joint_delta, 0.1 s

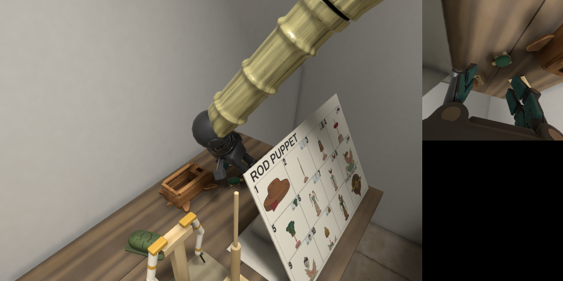R joints 139 -7 9 101 -42 -55 134, 749 -208 73, -2 -54 -84, 100 -4 1, 70. Torso joints 453. Camera 454 333 587, 48 -67 -57, -83 -56 -4

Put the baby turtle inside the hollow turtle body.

R509558520509510526477500
